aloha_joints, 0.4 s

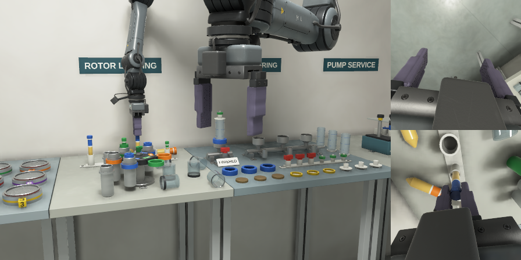R joints -30 73 -44 91 -14 -16 -69, 81 -511 128, 1 0 -100, 49 87 0, 20. L joints 13 2 4 87 6 -100 -10, 505 295 301, 0 0 -100, 0 -100 0, 94. Torso joints 756. Base. Camera 957 655 394, -71 -68 -18, -69 72 0
[0.225, 0.036, 0.066, 1.524, 0.110, -1.752, -0.180, 1.00, -0.528, 1.276, -0.766, 1.589, -0.252, -0.274, -1.212, 0.21, 0.756, 0.000, 0.000, 0.000]

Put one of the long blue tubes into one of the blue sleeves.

[0.225, 0.036, 0.067, 1.525, 0.110, -1.752, -0.181, 1.00, -0.651, 1.561, -0.764, 1.875, -0.166, -0.310, -0.937, 0.16, 0.756, 0.000, 0.000, 0.000]
